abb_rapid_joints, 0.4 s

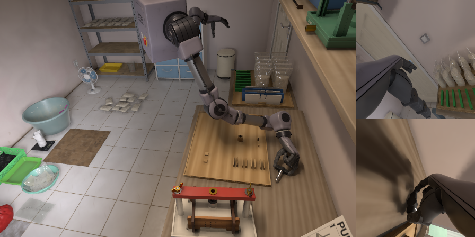R joints 11 17 56 -37 -83 50, 346 -572 21, -65 -31 -69, 46 -89 -3, 31, tips 12 15 124, 23 78 126, 5 44 68, -11 40 61, -27 38 55. L joints -8 51 132 19 -57 39, 499 380 347, 43 0 -90, -90 0 -43, 96, tips 15 12 123, 26 -105 124, 5 -106 125, -16 -106 122, -40 -102 103. Torso joints 558. Base. Camera -246 -1112 872, 20 77 -61, 95 -31 -8
T_ROB_R: MoveAbsJ [11.0,17.3,55.8,-36.8,-82.9,50.0], vmax, fine, tool0;
T_ROB_R: g_MoveTo 31.0;
T_ROB_R: Set_thumb [12.5,15.0,124.4];
T_ROB_R: Set_index [23.3,78.2,125.5];
T_ROB_R: Set_middle [5.0,43.7,68.5];
T_ROB_R: Set_ring [-11.4,40.1,60.6];
T_ROB_R: Set_little [-27.1,37.6,54.9];
T_ROB_L: MoveAbsJ [-7.6,51.1,132.4,18.7,-56.8,38.6], vmax, fine, tool0;
T_ROB_L: g_MoveTo 96.0;
T_ROB_L: Set_thumb [15.0,12.0,123.1];
T_ROB_L: Set_index [25.9,-105.4,124.4];
T_ROB_L: Set_middle [5.0,-106.2,125.3];
T_ROB_L: Set_ring [-16.1,-106.3,121.7];
T_ROB_L: Set_little [-39.7,-102.0,103.2];
Set_torso [557.8];
Set_base [0.0,0.0,0.0];

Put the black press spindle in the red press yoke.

T_ROB_R: MoveAbsJ [10.4,17.9,58.6,-35.6,-84.5,48.4], vmax, fine, tool0;
T_ROB_R: g_MoveTo 16.3;
T_ROB_R: Set_thumb [19.4,51.6,114.4];
T_ROB_R: Set_index [20.3,42.4,113.5];
T_ROB_R: Set_middle [5.0,43.8,63.6];
T_ROB_R: Set_ring [-11.5,41.2,56.5];
T_ROB_R: Set_little [-27.2,38.8,51.7];
T_ROB_L: MoveAbsJ [-7.5,50.9,132.4,18.8,-56.9,38.4], vmax, fine, tool0;
T_ROB_L: Set_thumb [15.0,11.9,123.1];
Set_base [-0.1,0.0,0.0];
